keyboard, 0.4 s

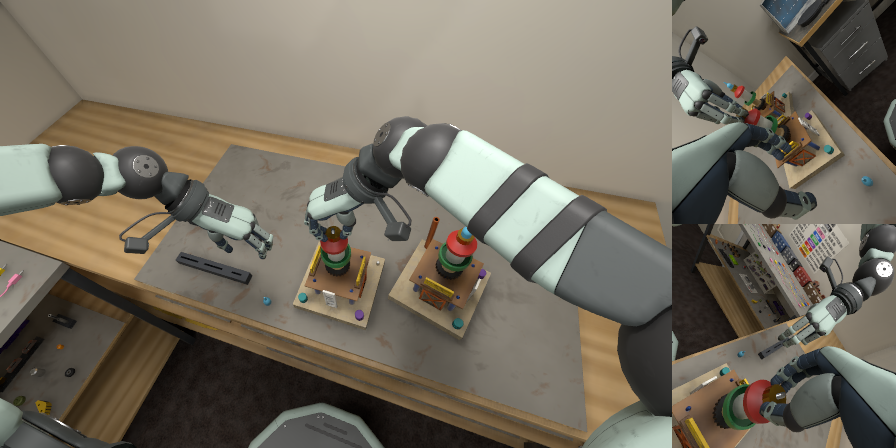R -36 438 273, 1 100 0, -100 1 10, 19, tips 13 23 105, 20 53 105, 5 55 106, -8 34 48. L -192 471 266, 0 100 0, -99 0 12, 51, tips 13 -8 105, 20 -71 106, 5 -71 105, -8 -34 56. Base. Camera 675, -6 83 55, 100 7 0

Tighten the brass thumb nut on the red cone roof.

R> a1 e16 x15 ring 0 1 -1 L> x1
